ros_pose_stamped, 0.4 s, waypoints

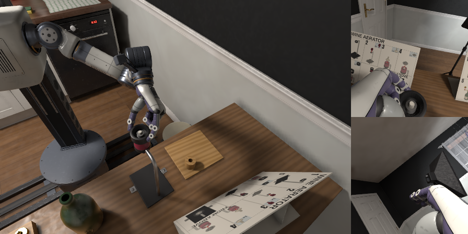R 469 90 611, 35 94 5, 84 -33 43, 96, tips 15 -12 123, 21 106 124, 4 106 125, -13 107 122, -28 104 102. L 592 477 315, 46 -53 -71, -75 -66 1, 34, tips 16 -13 124, 16 -79 125, 6 -45 62, -10 -43 56, -22 -42 51. Camera 962 462 780, -64 21 -74, 29 96 2
right_pose: {position: {x: 0.4687, y: 0.0905, z: 0.6115}, orientation: {x: -0.465, y: -0.510, z: -0.671, w: 0.271}}
right_gripper: {position: 0.0960}
right_thumb: {thumb_x: 0.0149, thumb_y: -0.0120, thumb_z: 0.1231}
right_index: {index_x: 0.0211, index_y: 0.1056, index_z: 0.1242}
right_middle: {middle_x: 0.0039, middle_y: 0.1063, middle_z: 0.1253}
right_ring: {ring_x: -0.0126, ring_y: 0.1067, ring_z: 0.1216}
right_little: {little_x: -0.0281, little_y: 0.1044, little_z: 0.1022}
left_pose: {position: {x: 0.5919, y: 0.4770, z: 0.3155}, orientation: {x: 0.845, y: -0.378, z: 0.344, w: 0.157}}
left_gripper: {position: 0.0341}
left_thumb: {thumb_x: 0.0157, thumb_y: -0.0131, thumb_z: 0.1242}
left_index: {index_x: 0.0156, index_y: -0.0794, index_z: 0.1254}
left_middle: {middle_x: 0.0062, middle_y: -0.0450, middle_z: 0.0624}
left_ring: {ring_x: -0.0100, ring_y: -0.0426, ring_z: 0.0562}
left_little: {little_x: -0.0218, little_y: -0.0418, little_z: 0.0510}

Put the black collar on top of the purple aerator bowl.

right_pose: {position: {x: 0.4693, y: 0.0902, z: 0.6113}, orientation: {x: -0.466, y: -0.509, z: -0.671, w: 0.270}}
left_pose: {position: {x: 0.5931, y: 0.4762, z: 0.3143}, orientation: {x: 0.686, y: -0.621, z: 0.280, w: 0.257}}
left_gripper: {position: 0.0195}
left_thumb: {thumb_x: 0.0167, thumb_y: -0.0321, thumb_z: 0.1213}
left_index: {index_x: 0.0167, index_y: -0.0600, index_z: 0.1224}
left_middle: {middle_x: 0.0062, middle_y: -0.0448, middle_z: 0.0631}
left_ring: {ring_x: -0.0101, ring_y: -0.0425, ring_z: 0.0562}
left_little: {little_x: -0.0215, little_y: -0.0418, little_z: 0.0509}
